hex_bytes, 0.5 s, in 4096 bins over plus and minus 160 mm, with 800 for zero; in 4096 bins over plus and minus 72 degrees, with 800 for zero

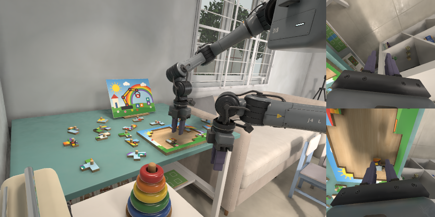R 97 344 831, -1 100 0, 81 0 -59, 28. L 207 335 549, 0 100 0, -3 0 -100, 28. Base. Camera 408, 2 27 96, 100 -8 0

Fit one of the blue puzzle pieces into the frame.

DD47C57DC7FC80B7F3B4D800800800800800800B38800800800
